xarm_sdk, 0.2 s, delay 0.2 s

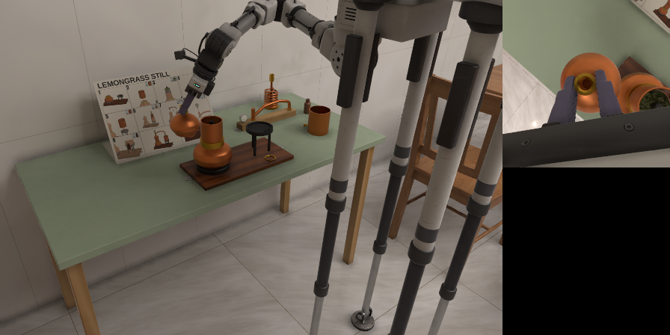R 541 387 1000, 33 37 -87, 73 -68 -1, 23. Base. Camera -475 978 1493, 65 -55 -52, -64 -77 1
arm.set_servo_cartesian([541.4, 386.8, 999.5, -179.5, -29.9, 47.0])
arm.set_gripper_position(181)
base.move(0.0, 0.0, 0.0)

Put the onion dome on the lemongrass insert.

arm.set_servo_cartesian([544.8, 369.3, 1023.6, -179.9, -29.8, 45.6])
arm.set_gripper_position(0)
base.move(0.1, 0.0, 0.0)
